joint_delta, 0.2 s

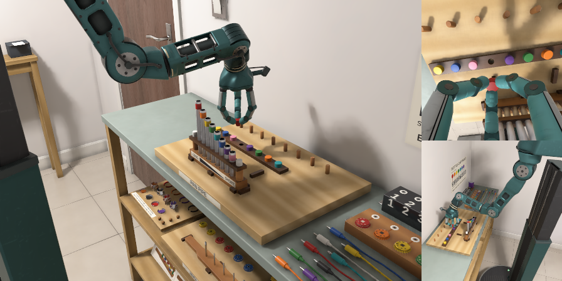R joints 28 17 83 35 -80 117, 488 -150 121, 1 -1 -100, -82 -57 0, 12, tips 0 -13 151, 13 8 151, -12 7 151. Torso joints 845. Base. Camera -360 -800 573, 67 60 -44, 65 -76 -5

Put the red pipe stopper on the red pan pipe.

R503458658472430615524t500532476i461477462m538478462 B500500500
